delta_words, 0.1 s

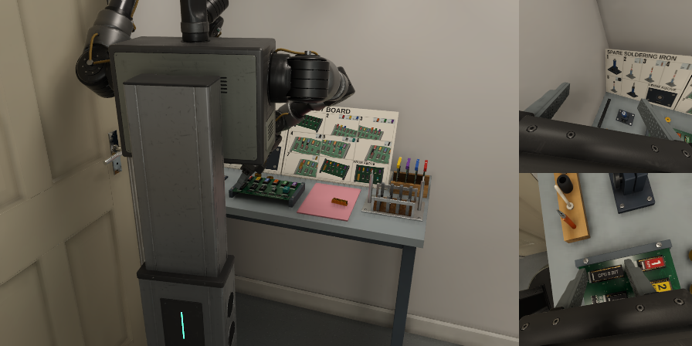R -71 702 1586, -47 87 18, 36 0 93, 59. L -192 251 1649, -17 60 78, 90 41 -12, 110. Base. Camera 749, 0 39 92, 100 1 0

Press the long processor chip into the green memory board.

R right 0 tipaway 0 open 6 L right 0 tipaway 0 B500500500
